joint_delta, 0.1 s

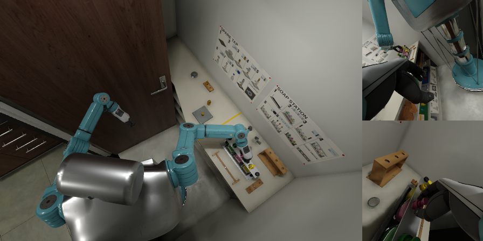R joints 44 10 104 92 -80 -72 68, 48 -622 987, -3 0 -100, -99 -17 3, 20, tips 15 31 123, 24 66 125, 6 65 124. L joints 57 1 -51 52 79 -98 -94, 431 4 1070, -2 -2 -100, 71 71 -3, 45, tips 16 -17 125, 24 -76 126, 6 -77 126. Torso joints 523. Base. Camera -44 -221 2169, 34 -8 -94, -28 -96 -2

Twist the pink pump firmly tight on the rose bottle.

R505492505515505523472485t501508498i499493499m500497500 L500500500500500500500499t500500500i500500500m500500500 B500500500
